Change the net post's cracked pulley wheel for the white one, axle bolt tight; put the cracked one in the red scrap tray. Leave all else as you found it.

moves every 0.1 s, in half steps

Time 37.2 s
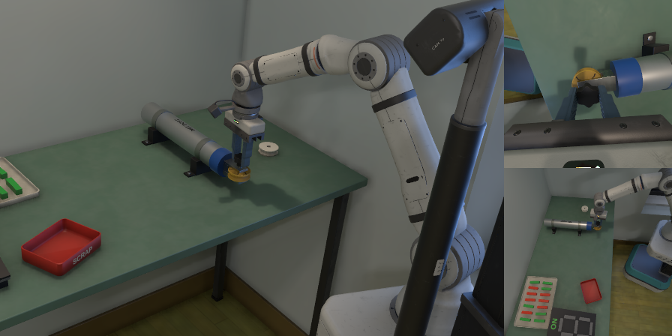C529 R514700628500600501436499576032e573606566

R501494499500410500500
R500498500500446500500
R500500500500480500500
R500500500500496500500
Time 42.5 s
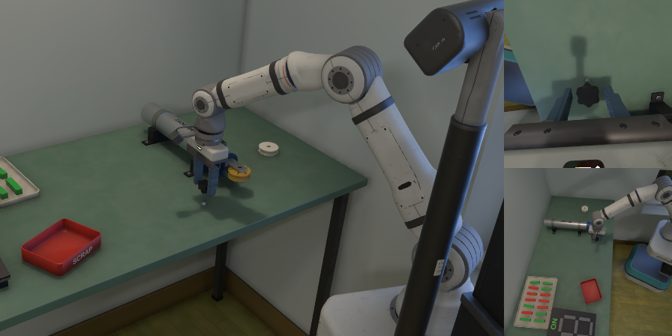C529 R492710610500600500440500580050e560611562

R500472500
R500462500503502500530
R500458500506518503500
R500456503509538508500
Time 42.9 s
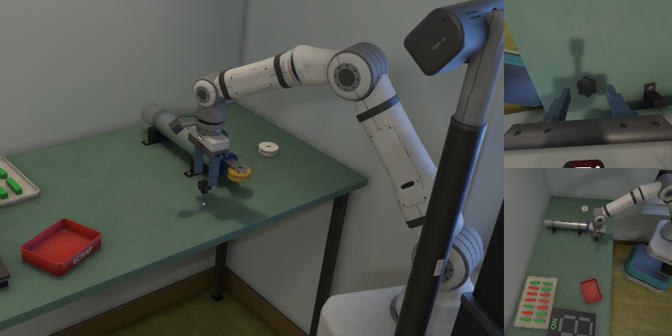C529 R492703610498600503448497585061e562609560

R504456507510556513500
R513456510512566517500
R524470515510570521500
R537484522509570523500
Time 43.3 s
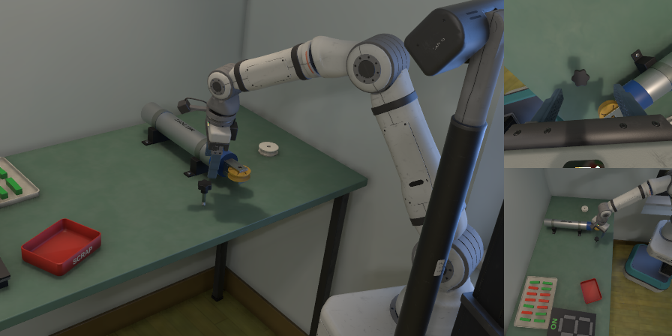C529 R496695613489598513493486599080e570602556

R547498526507568524500
R551504528506568525500
R554506528505566527500
R553508529502564527500
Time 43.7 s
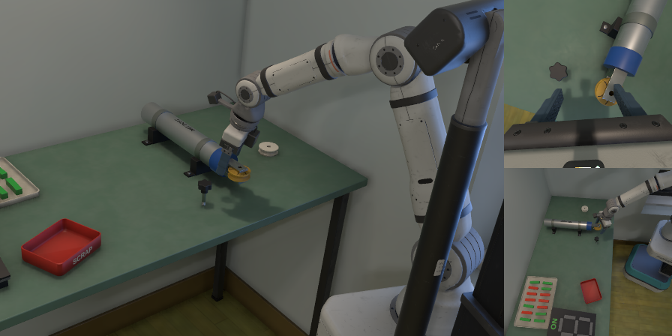C529 R507696619480595525543486589080e580597552

R548508525500558528500
R543506522500550525500
R536502518499540521500
R526502514499530516500
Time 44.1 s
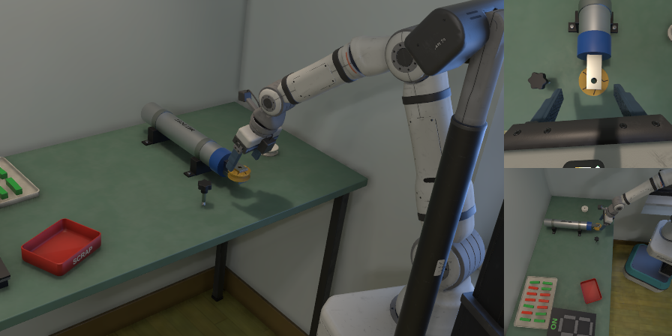C529 R514697623473591532570495571080e586594551

R518502510500520511500
R511502506499512507500
R504500501499506504500
R501500501
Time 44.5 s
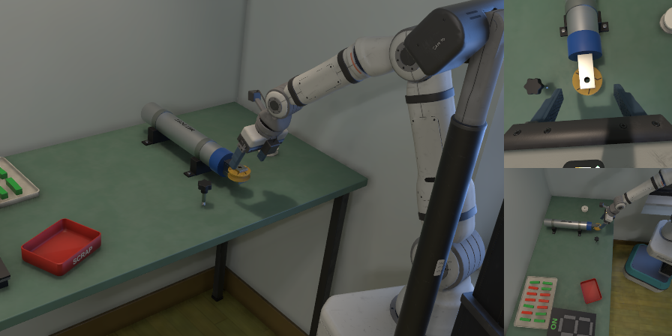C529 R517698624471589534577501563080e588593550

hold
hold
R497508503
R494516506
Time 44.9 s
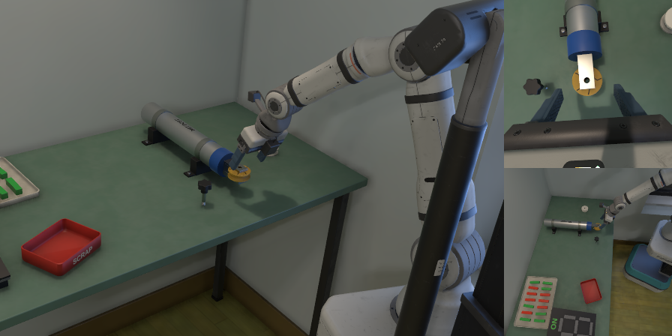C529 R517699624471589534577500563080e588593551

R489528511
R487536516
R487538516
R489534514
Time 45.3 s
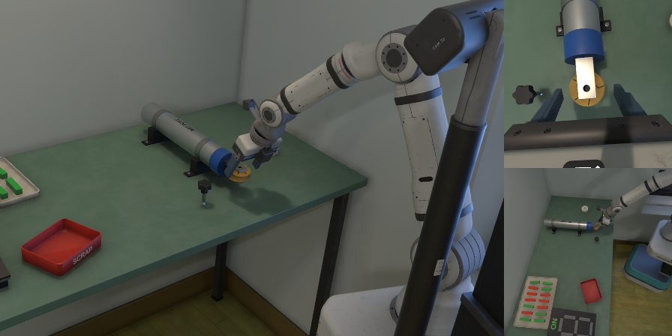C529 R514706627471589534577500563080e583596555

R492524509
R494516506
hold
hold
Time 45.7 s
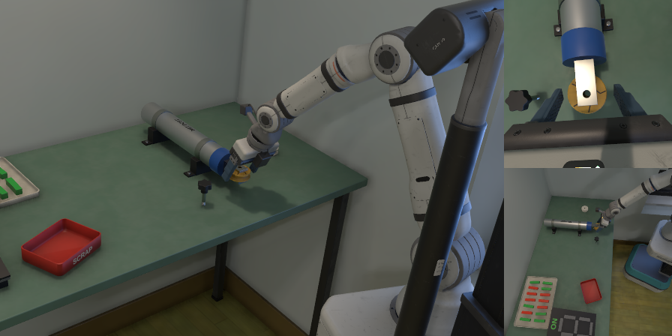C529 R513709629471589534577500563080e581598558

R500500500500500500460
R500500500500500500460
R500500500500500500460
R500498500500500500460
R500498500500500500460
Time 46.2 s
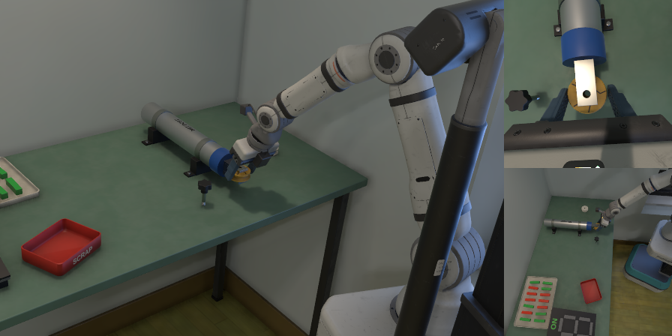C529 R513709629471589534577500563058e581598558

R500500500500500500460
R500500500500500500490
R501500499500500500490
R500500500500500500490
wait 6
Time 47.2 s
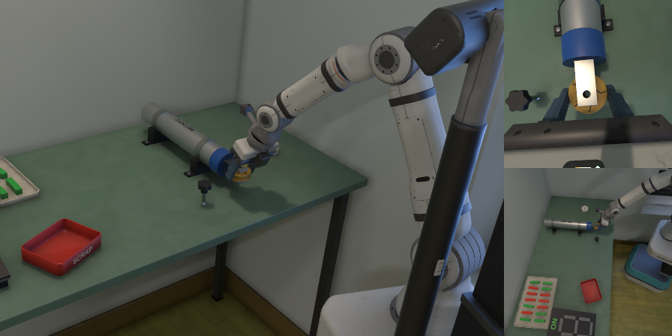C529 R513709629471589534577500564057e581598558

R508498491
R517498480
R525498471
R528498466
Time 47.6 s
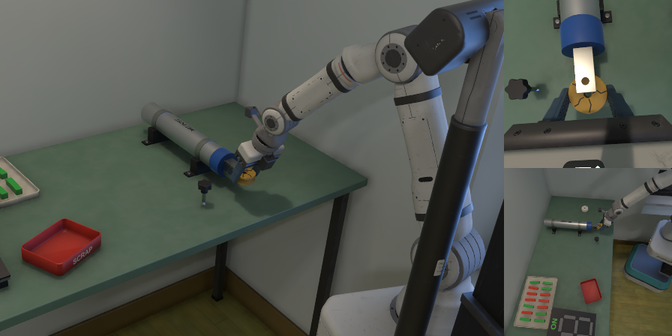C529 R516709625471589534577500563057e583596555

R531500463
R529496464
R521480476
R508460489
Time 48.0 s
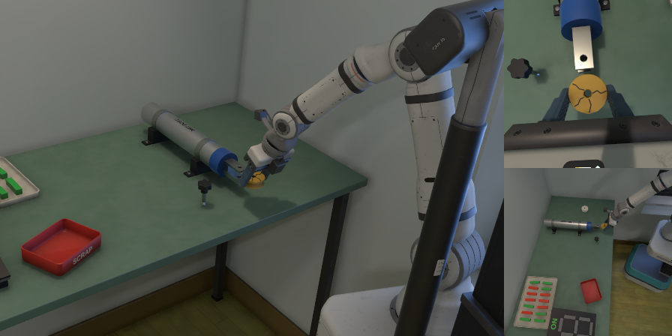C529 R522706618471589534577500563057e588593550

R494440494500498500500
R479432493500496500500
R454444478499492499500
R433464460499486499500
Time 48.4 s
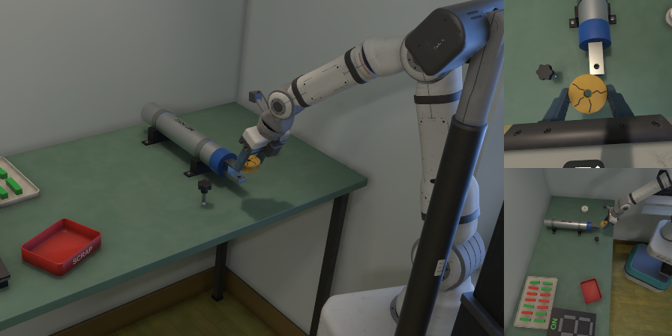C529 R516694615470590533575500567057e592591545

R415484444499482499500
R404494435500480500500
R400500430500478500500
R400500430499478501500
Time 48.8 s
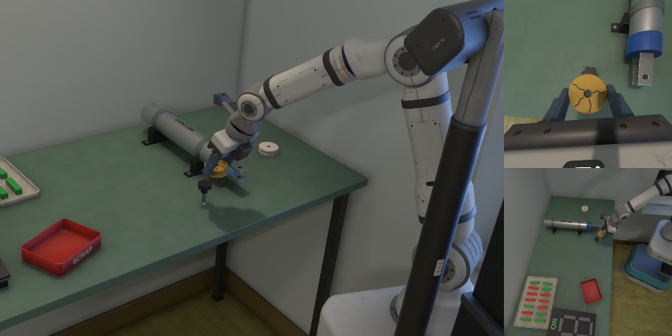C529 R498693603467590529566499576057e584593543

R402498432499478501500
R402500432499478501500
R402500432499478501500
R402498432499480501500
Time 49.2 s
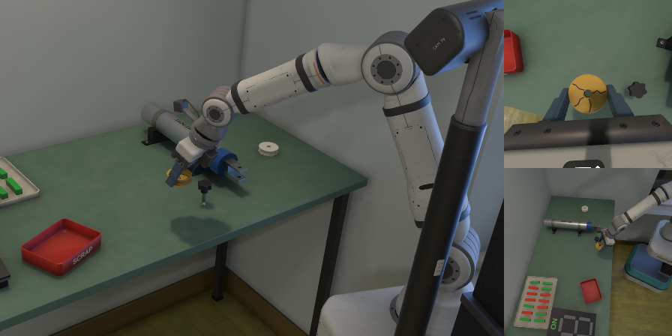C529 R475693588463590522551500586057e573597542

R402498432499480501500
R402498429500478503500
R402500432500478503500
R402498432500478503500
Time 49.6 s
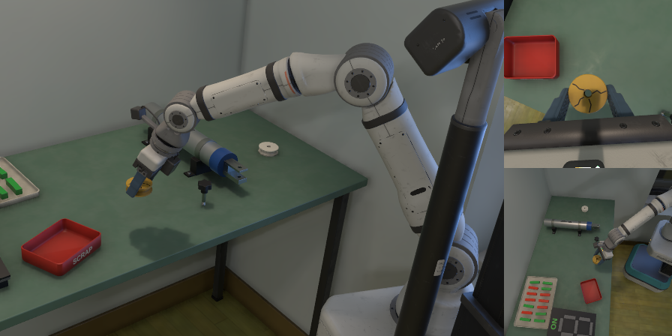C529 R454692573459590516538501593057e561603540

R402500432501478504500
R403500430501480504500
R404506432501480504500
R409516436501480504500
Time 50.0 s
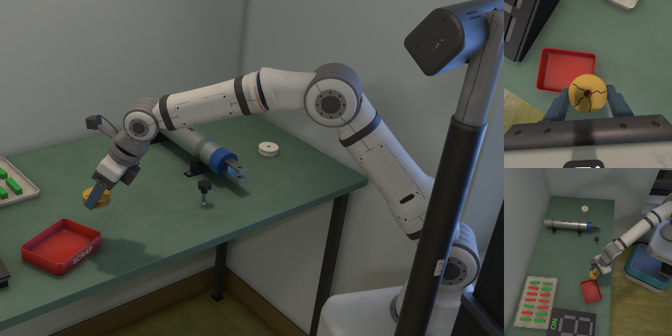C529 R433693559455589511523500597057e548613537

R422532446501482504500
R439544460501486504500
R462550474500492503500
R480548486
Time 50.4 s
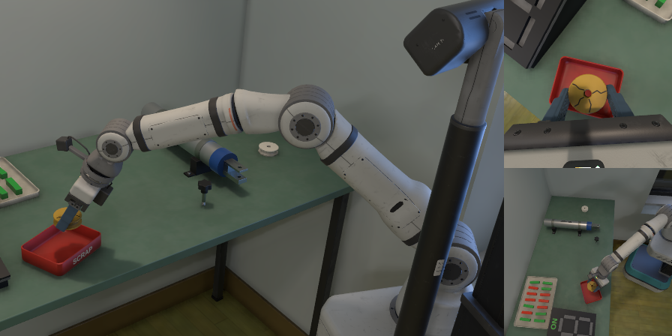C529 R422703551453588507515500599057e538623534

R494536494
R499522499
R500510500500498500500
hold
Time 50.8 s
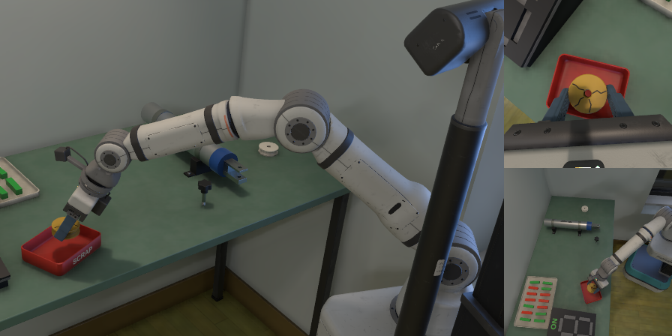C529 R421707551453588507514500599057e536626534

hold
hold
R497508500
R492520500500500497500
R489534500
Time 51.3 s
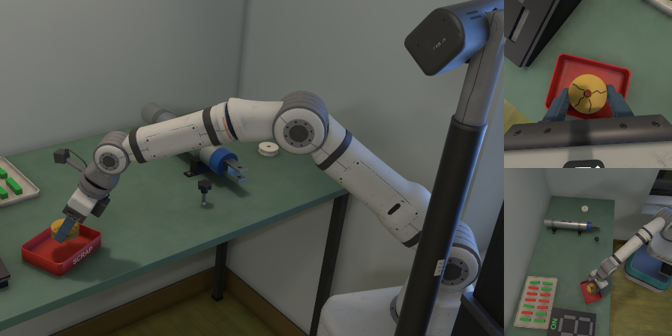C529 R420709551453588507514500599057e534628535

R489540500500500497500
R494544500
R497540500
R500530500
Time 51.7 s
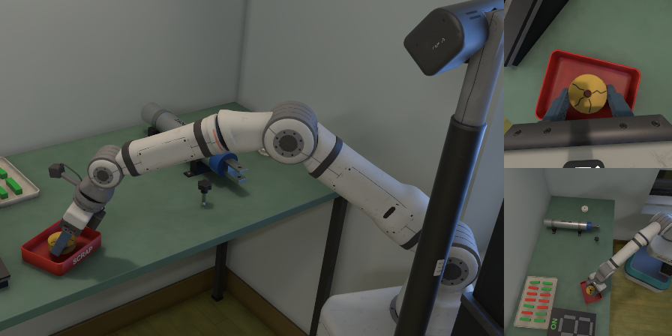C529 R419718551455589507514500599057e531633535

R501516499
R501508499
hold
hold
R500502500500500500512
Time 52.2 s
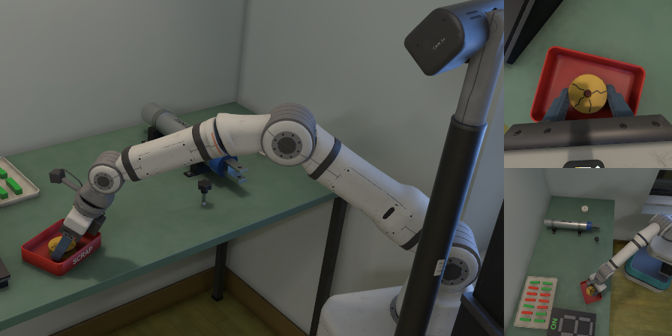C529 R419720551454589507514500599057e531634535

hold
hold
hold
hold
hold
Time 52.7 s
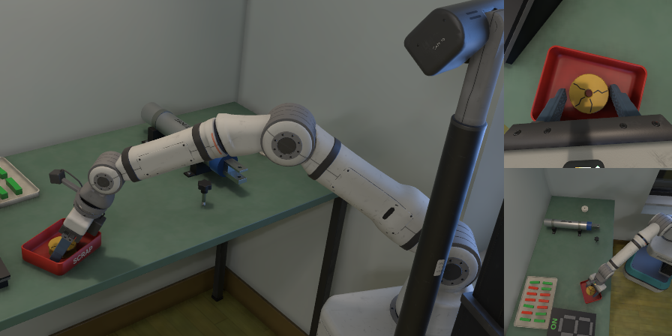C529 R419720551454589507514500599069e531634535

R500492500
R500480500
R500462500
R500444500500502500515
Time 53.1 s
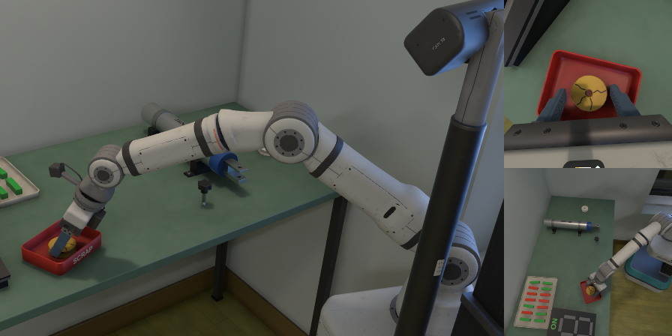C529 R419716551454589507514500599069e531632535

R500418500499506499500
R501402501499512499500
R507406510500514497500
R517422520499514496500
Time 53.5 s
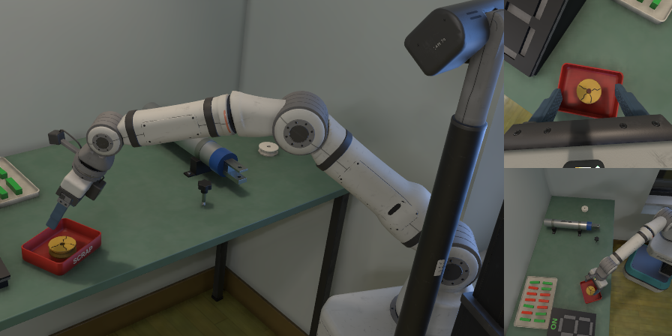C529 R419698552456589509521500598084e535627534

R536448541499516496500
R556474563499516499500
R572492581499516499500
R580498592500518497500
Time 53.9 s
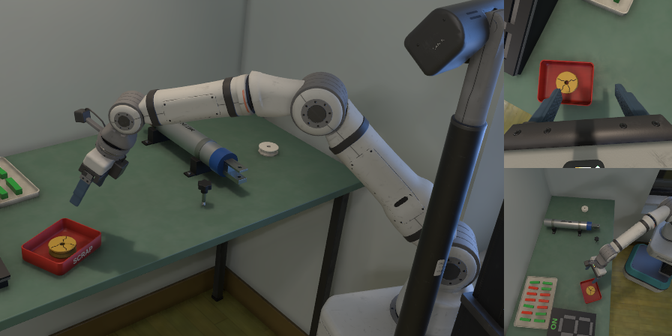C529 R432691566459590514534501594084e543618538

R583498595500518497500
R586498595500518497500
R586500595500518497500
R586500595500518497500
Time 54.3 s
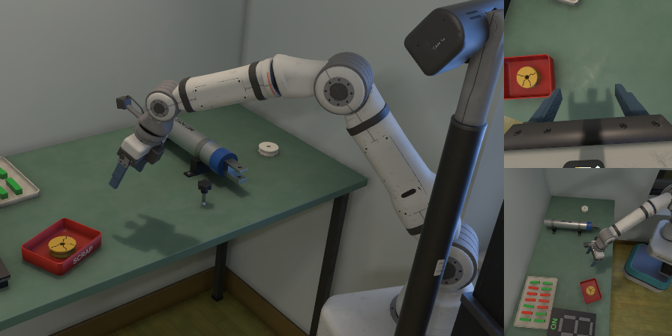C529 R450691586462591519546501589084e554610544

R583500595501518499500
R585498597501520499500
R585500594501520499500
R585500594501518499500
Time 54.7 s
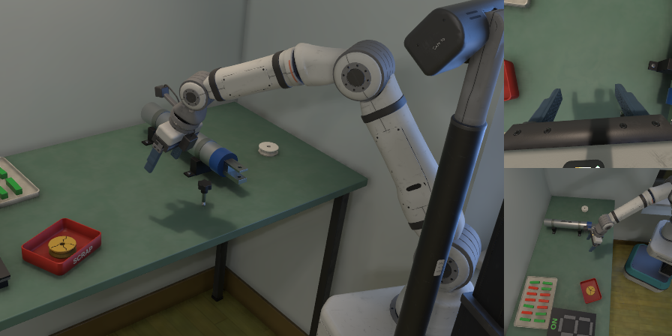C529 R466691603465591523556500583084e563604550

R585500597501518499500
R585500597500518500500
R585498594500518500500
R585498594503518500500
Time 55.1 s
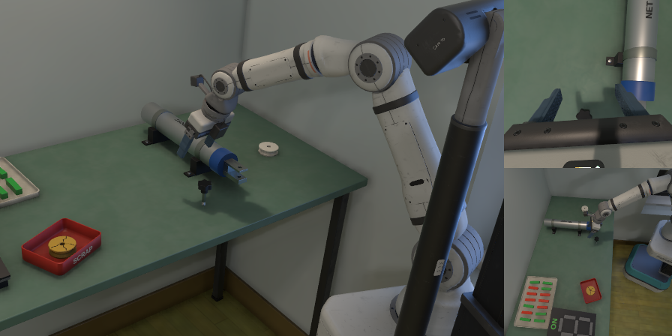C529 R486691625469591528568500574084e571602556

R586500595503518500500
R585500597503520500500
R585498594503520500500
R585500594503518500500
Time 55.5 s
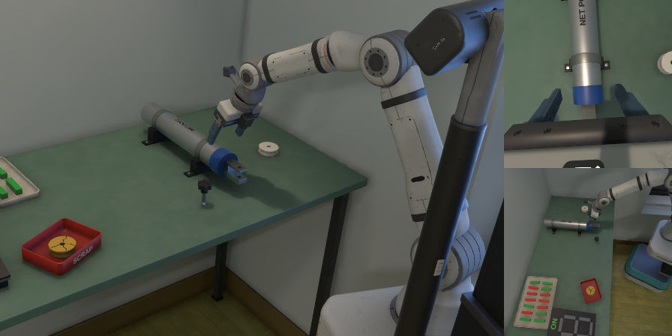C529 R504691645473590534577499564084e577602562

R586500595501518501500
R585500597501518501500
R583498595503518503500
R583500592504518501500
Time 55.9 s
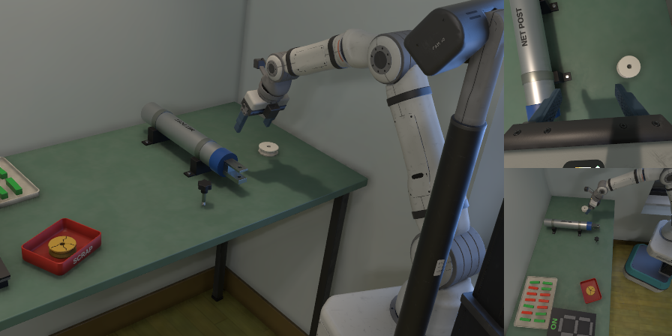C529 R522691665476589538584500553084e583603570

R580504590504518501500
R574514581503516503500
R559536566503512503500
R542556543503508500500
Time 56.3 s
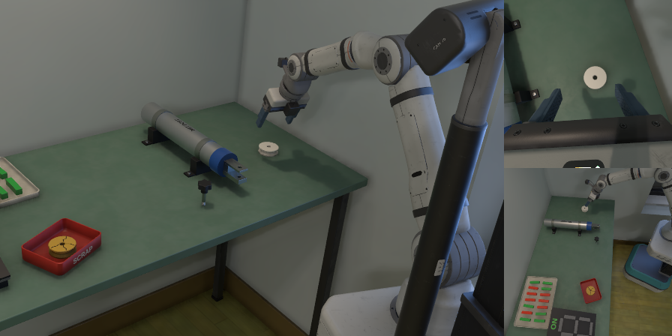C529 R536694679478588541589501545084e587607579

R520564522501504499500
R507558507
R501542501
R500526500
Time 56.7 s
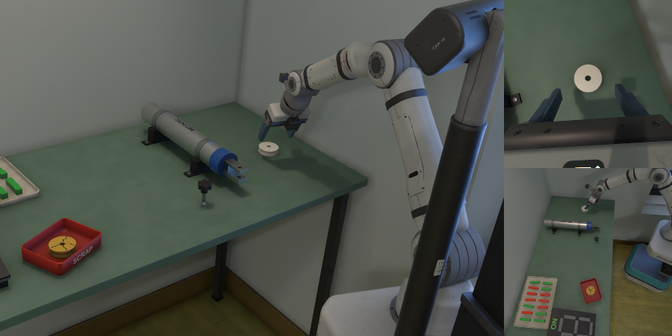C529 R538707683479588542590500544084e586611584

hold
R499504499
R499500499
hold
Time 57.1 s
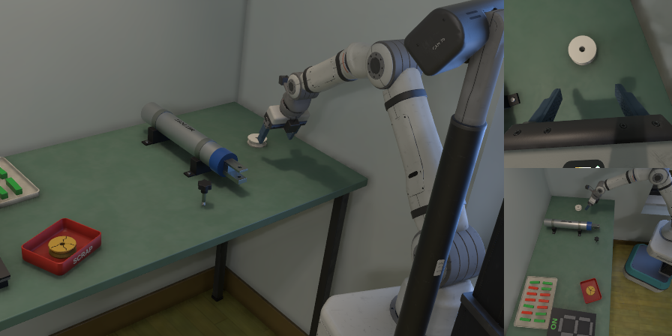C529 R538708682480588542590500544084e585612585

hold
hold
hold
R496500507
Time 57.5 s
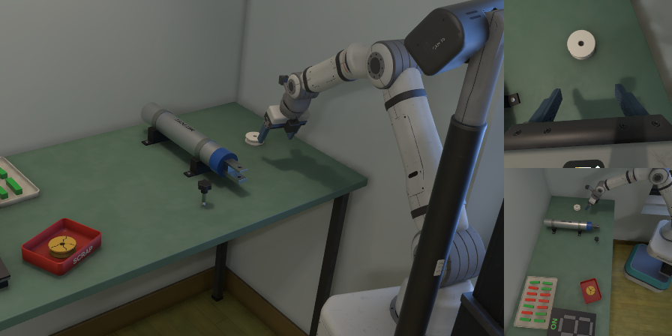C529 R538708683480588542590500544084e585612584

R489504520
R478508537
R468512553497500500500
R461514560
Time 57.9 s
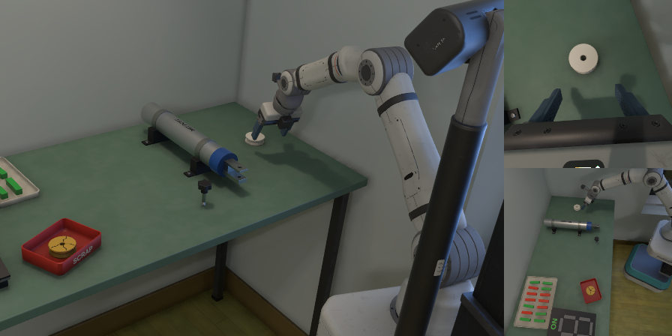C529 R533710691480589541590500544084e582618590

R463514561499500499500
R469514551
R475518540500498500500
R482528530
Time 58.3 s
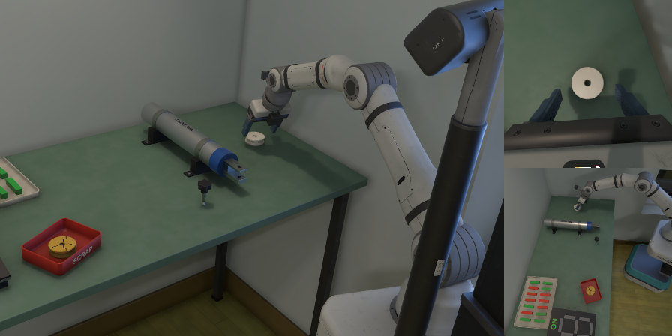C529 R527713701480589540590500544084e578630598

R488534524500500500500
R490534518
R492532514
R494524509
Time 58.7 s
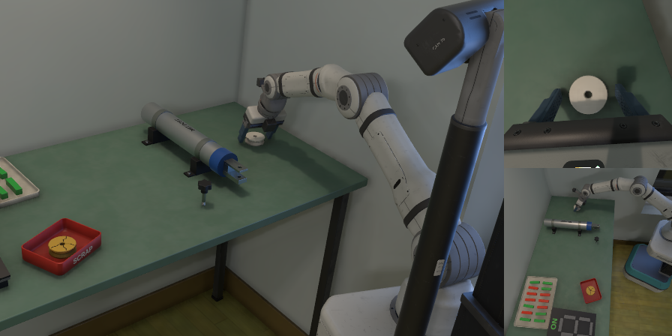C529 R525721705480589540590500544084e575638603

R497514506
hold
hold
R501502499
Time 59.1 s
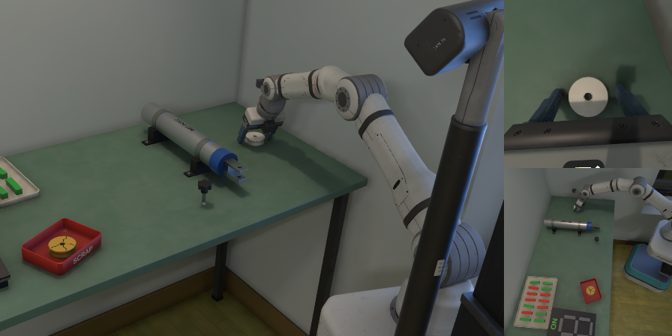C529 R525721706481589541590499544084e575640603

R503500497
R504498496
R506496494
hold
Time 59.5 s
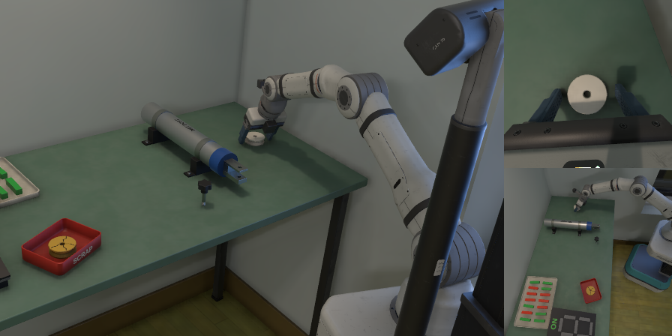C529 R525721705480589540590500544084e576638603

hold
hold
R500498500500500500460
R499498499500500500460
R499500499500500500460
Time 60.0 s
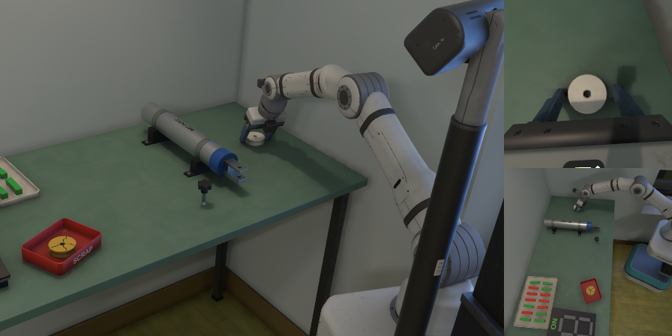C529 R525721705480589540590500544072e576638603

R500500500500500500460
R500500500500500500460
R500498500500500500460
R500498500500500500490
R500498500500500500490
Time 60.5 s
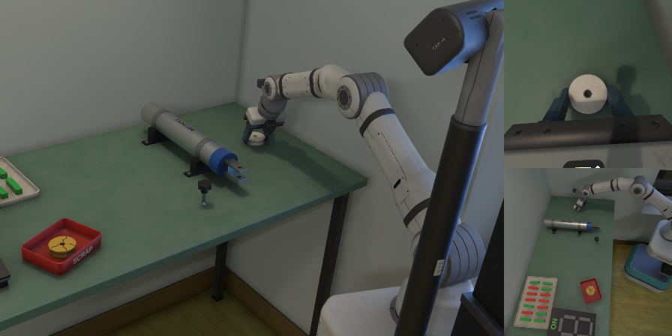C529 R525721705480589540590500544057e576638603

R500500500500500500490
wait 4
R501488499
R501474499501500501500
R500448500
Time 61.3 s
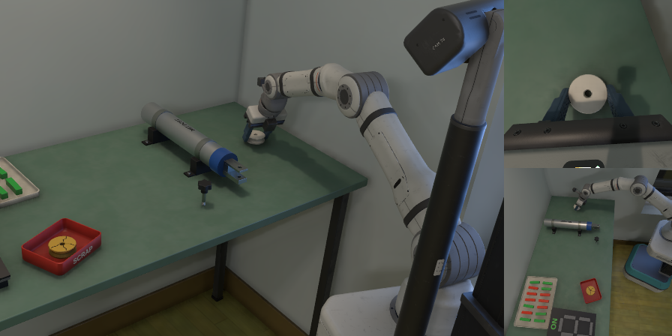C529 R525719705480589541590500544057e576637602

R499428499501500501500
R500410489501498501500
R498402473504498501500
R498414448503496500500
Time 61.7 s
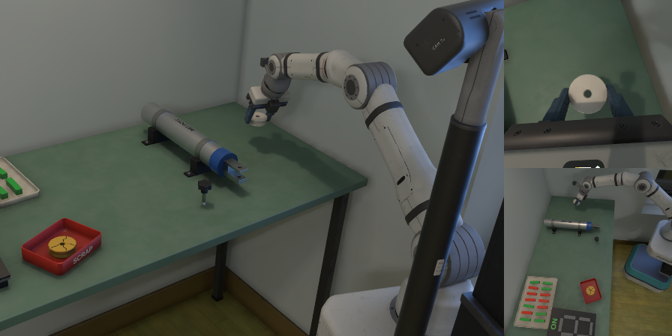C529 R525701702479588542589500545057e578628597

R496436421500494500500
R497464397500492500500
R497484383499492499500
R497496377499490499500
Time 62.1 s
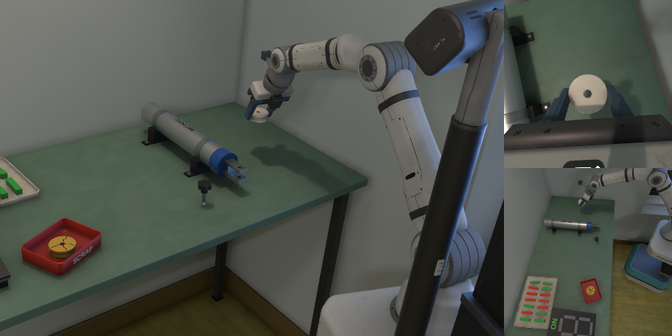C529 R524692682477588542587500549057e582611582

R496500378496490499500
R496500376496490499500
R496500376499490499500
R496500376499490499500
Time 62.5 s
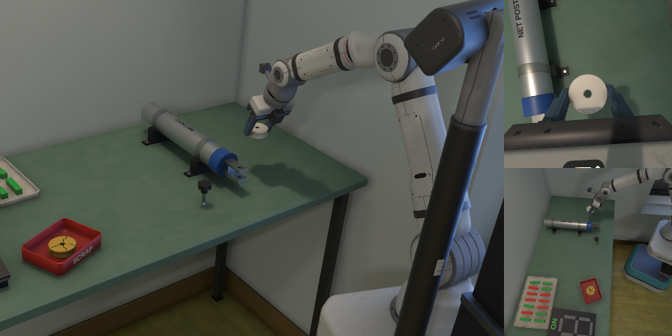C529 R523693656474588539583500556057e586600566

R497498377497492500500
R497500380497492500500
R497502385499490499500
R496510398499492499500
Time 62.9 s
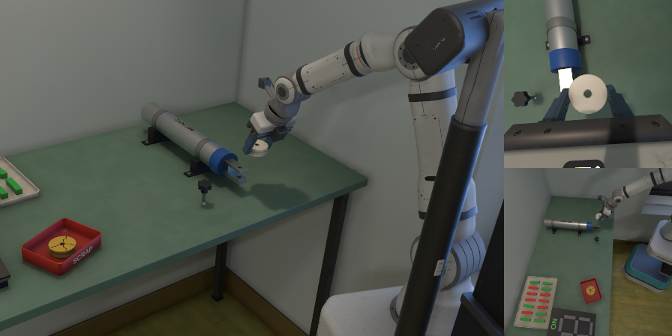C529 R522693631472589537579500561057e591592551

R496522418497494500500
R498544445497496500500
R501558470
R500560489
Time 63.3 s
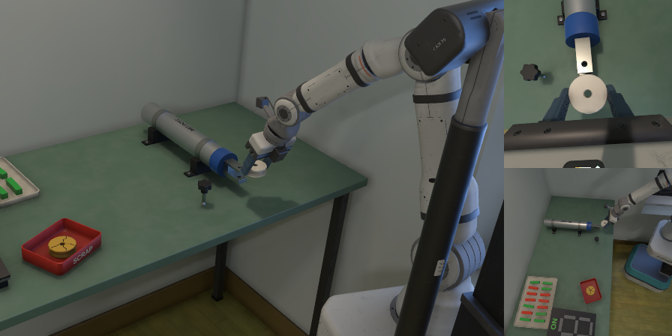C529 R522699619471589535577500563057e591592547

R500548497
R497530503
R494516506
hold
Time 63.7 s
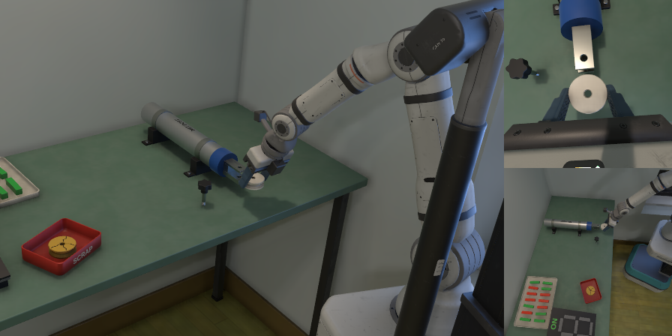C529 R521708619471589535577500563057e587594551

hold
hold
hold
hold
R499498501
